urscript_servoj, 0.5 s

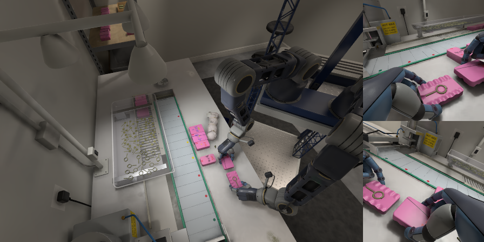R joints 33 71 4 136 -10 -71 28, 555 -254 22, 32 32 -89, 70 -71 0, 32, tips 13 8 104, 13 68 106, 5 37 52, -9 37 47. L joints -18 78 -2 87 -81 -51 74, 642 -165 11, -47 -46 -76, -71 71 0, 29, tips 14 -11 105, 14 -68 105, 5 -38 53, -8 -36 47. Torso joints 621. Camera 966 -239 839, -51 -33 -79, -49 87 -5
servoj([0.5711, 1.2431, 0.0710, 2.3815, -0.1688, -1.2334, 0.4957]) # right
rq_move(154) # right
set_thumb([0.013, 0.008, 0.104]) # right
set_index([0.013, 0.068, 0.106]) # right
set_middle([0.005, 0.037, 0.052]) # right
set_ring([-0.009, 0.037, 0.047]) # right
servoj([-0.3067, 1.3548, -0.0372, 1.5263, -1.4063, -0.8875, 1.2958]) # left
rq_move(163) # left
set_thumb([0.014, -0.011, 0.105]) # left
set_index([0.014, -0.068, 0.105]) # left
set_middle([0.005, -0.038, 0.053]) # left
set_ring([-0.008, -0.036, 0.047]) # left
set_torso([0.621])

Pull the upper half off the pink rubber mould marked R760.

servoj([0.5689, 1.2739, 0.0702, 2.3570, -0.1683, -1.2391, 0.4939]) # right
rq_move(201) # right
set_thumb([0.013, 0.016, 0.105]) # right
set_index([0.013, 0.063, 0.106]) # right
set_middle([0.005, 0.037, 0.054]) # right
set_ring([-0.009, 0.036, 0.047]) # right
servoj([-0.3069, 1.3575, -0.0367, 1.5262, -1.4037, -0.8851, 1.2932]) # left
rq_move(211) # left
set_thumb([0.014, -0.030, 0.101]) # left
set_index([0.015, -0.047, 0.101]) # left
set_ring([-0.008, -0.035, 0.048]) # left
